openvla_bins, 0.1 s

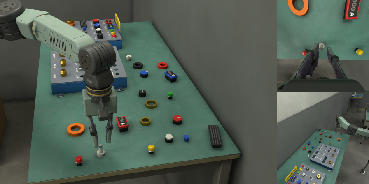R -102 126 941, -1 85 52, 98 -10 19, 24. Base. Camera 664, 1 -85 -52

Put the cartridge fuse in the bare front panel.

128 129 128 128 128 128 51 128 128 128
